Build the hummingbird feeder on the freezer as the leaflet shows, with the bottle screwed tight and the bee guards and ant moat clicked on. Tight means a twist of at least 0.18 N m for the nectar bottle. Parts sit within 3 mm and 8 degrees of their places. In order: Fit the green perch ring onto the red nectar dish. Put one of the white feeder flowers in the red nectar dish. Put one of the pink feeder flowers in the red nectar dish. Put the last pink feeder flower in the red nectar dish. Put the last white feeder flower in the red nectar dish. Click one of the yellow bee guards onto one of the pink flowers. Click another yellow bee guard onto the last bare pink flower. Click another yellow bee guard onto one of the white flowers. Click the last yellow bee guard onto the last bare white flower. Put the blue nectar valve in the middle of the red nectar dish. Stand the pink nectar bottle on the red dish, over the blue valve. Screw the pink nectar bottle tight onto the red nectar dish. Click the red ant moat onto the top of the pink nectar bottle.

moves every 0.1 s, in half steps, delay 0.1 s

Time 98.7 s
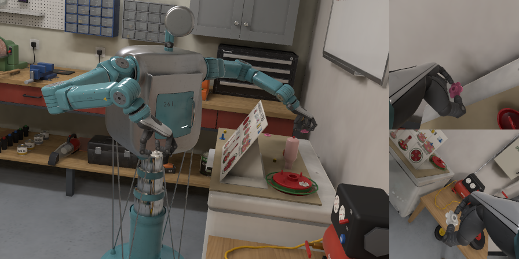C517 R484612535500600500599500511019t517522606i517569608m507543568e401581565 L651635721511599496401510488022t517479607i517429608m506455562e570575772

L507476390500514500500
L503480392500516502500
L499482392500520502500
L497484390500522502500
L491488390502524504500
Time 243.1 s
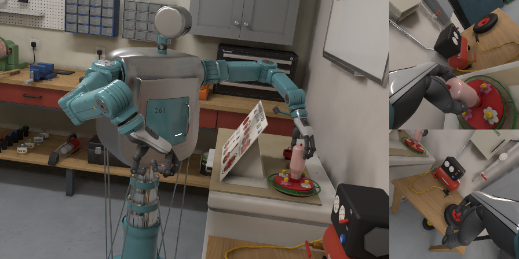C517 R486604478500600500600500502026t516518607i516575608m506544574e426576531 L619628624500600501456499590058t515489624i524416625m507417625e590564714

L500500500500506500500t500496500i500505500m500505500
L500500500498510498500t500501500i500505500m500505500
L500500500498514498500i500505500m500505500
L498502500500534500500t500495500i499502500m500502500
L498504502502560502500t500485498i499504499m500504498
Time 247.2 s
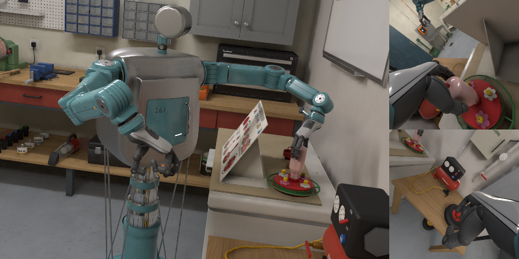C517 R486604478501600500600499502026t516518607i516575608m506544574e426576531 L618629625500600502553499585064t515493624i524414625m506413626e595568699

L498496498496454501500
L500498498498478500500
L500500500
L500500500500500500500
hold
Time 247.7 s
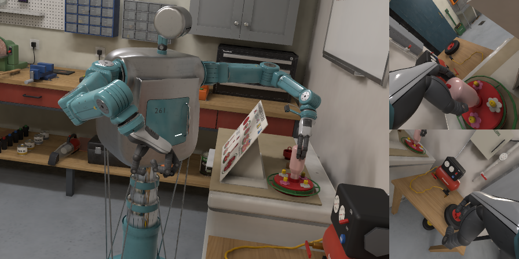C517 R486604478500600500600500502026t516518607i516575608m506544574e426577531 L618628625499600500515500599064t515493624i524414625m506413626e592567709

Lt500497500i500503500m500503500
L500500500500502500500t500494500i500505500m500505500
L498500500502504500500i500505500m500505500
L498500500502504498500t500495500i500505500m500505500
L500500500500506498500t500496500i500505500m500505500
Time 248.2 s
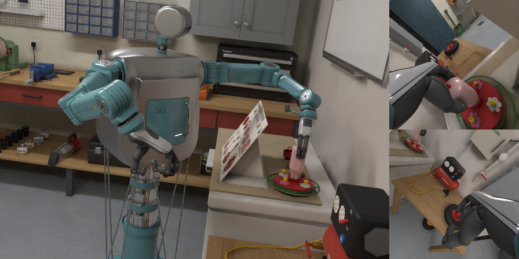C517 R486604478500600500600500502026t516518607i516575608m506544574e426577531 L618628625499600500516500599055t515488624i524418625m506418626e592567709

L500500500500510500500t500496500i500505500m500505500
L500504500500518500500t500498500i499501500m500502499
L500506502500542500500t500489499i499505500m500505499
L500508502500568500500t500481497i499508499m500508498
L500510500502590500500t501479496i499511498m500510497
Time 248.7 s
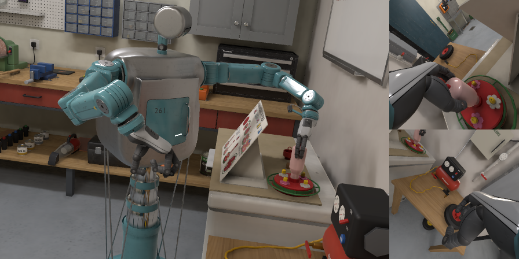C517 R486604478500600500600500502026t516518607i516575608m506544574e426577531 L618628625500600500534500594050t516486624i524421625m506421625e593567706

L500508500502602500500t501479496i499512498m500512497
L500508500500606500500
L500506502500604500500m500511498
L500506502502592500500
L500508502502576500500
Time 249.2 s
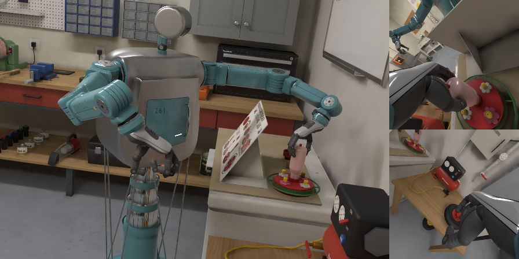C517 R486604478500600500600500502026t516518607i516575608m506544574e426577531 L618629625500600499595500533048t516484624i524422625m506422625e597570681

L500506502502546500500
L500506502502518500500
hold
hold
L500500500500500500500
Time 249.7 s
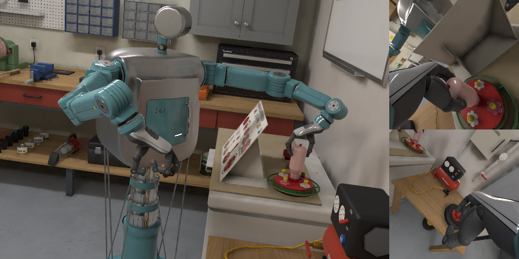C517 R486604478500600500600500502026t516518607i516575608m506544574e426577531 L618629624500600499600500496048t516485624i524422625m506422625e596571670

hold
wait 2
Lt500479496m500510498
L500504502502498500500t500490499i500505500m500505499
L500506502504496499500t500501500i500499500m500500501
L500508502502494500500m500499500
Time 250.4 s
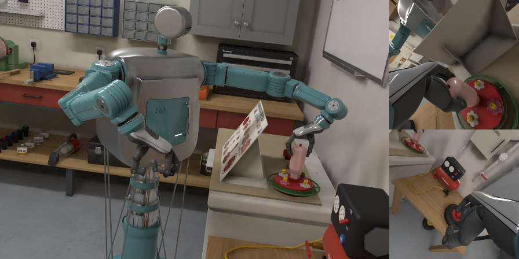C517 R486604478500600500600500502026t516518607i516575608m506544574e426577531 L618629625500600500600500497049t516485624i524421625m506422625e596571670

L500506502502488500500t500501500i500498500m500498500
L502502502502462500500t501501500i500498500m500498499
L502498500500434500500t501503500i500497500m500497500
L500498500498410500500t500506500i500494500m500493500
L500498500500396500500i500495500e495490612
